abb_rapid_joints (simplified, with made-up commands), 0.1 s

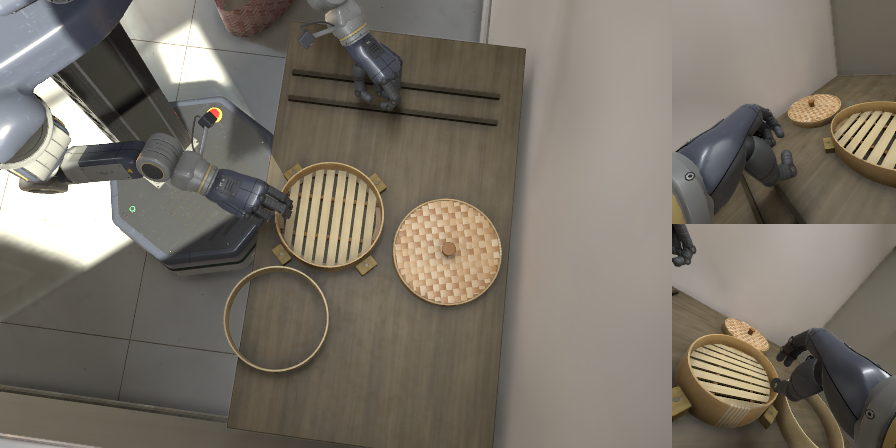R joints -9 -16 -30 128 -35 -45 25, 407 -14 136, 57 16 -80, 78 22 59, 27, tips 15 26 125, 24 68 125, 6 67 126, -10 40 66, -22 39 60. L joints 98 89 -120 125 0 -16 101, 430 265 137, 37 -35 -86, -93 -7 -37, 12, tips 17 -28 106, 18 -66 108, 6 -44 74, -10 -40 66, -21 -39 59. Torso joints 557. Base. Camera 707 -196 1463, -14 17 -98, 79 62 -1
T_ROB_R: MoveAbsJ [-8.8,-16.1,-30.3,128.4,-34.9,-44.6,24.9], v10, fine, tool0;
T_ROB_R: g_MoveTo 26.6;
T_ROB_R: Set_thumb [15.3,25.8,124.7];
T_ROB_R: Set_index [23.9,67.6,125.2];
T_ROB_R: Set_middle [6.3,67.3,125.5];
T_ROB_R: Set_ring [-10.2,40.0,65.9];
T_ROB_R: Set_little [-21.7,39.2,59.5];
T_ROB_L: MoveAbsJ [97.8,88.5,-120.1,125.4,-0.4,-15.8,100.9], v10, fine, tool0;
T_ROB_L: g_MoveTo 11.7;
T_ROB_L: Set_thumb [17.4,-28.0,106.3];
T_ROB_L: Set_index [17.8,-65.7,108.2];
T_ROB_L: Set_middle [6.3,-43.7,74.5];
T_ROB_L: Set_ring [-10.1,-40.3,65.9];
T_ROB_L: Set_little [-21.1,-39.4,59.4];
Set_torso [557.5];
Set_base [0.0,0.0,0.0];

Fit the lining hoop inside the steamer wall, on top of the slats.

T_ROB_R: MoveAbsJ [-8.1,-17.0,-30.2,128.3,-36.8,-44.8,26.3], v50, fine, tool0;
T_ROB_R: g_MoveTo 26.1;
T_ROB_R: Set_thumb [15.3,26.4,124.4];
T_ROB_R: Set_middle [6.2,67.1,125.7];
T_ROB_R: Set_ring [-10.2,40.0,65.7];
T_ROB_R: Set_little [-21.1,39.4,59.3];
T_ROB_L: g_MoveTo 12.0;
T_ROB_L: Set_thumb [17.2,-27.8,106.3];
T_ROB_L: Set_index [17.8,-66.0,108.1];
T_ROB_L: Set_middle [6.3,-43.7,74.6];
T_ROB_L: Set_ring [-10.1,-40.3,65.7];
T_ROB_L: Set_little [-21.5,-39.4,59.4];
Set_base [0.0,0.1,0.0];
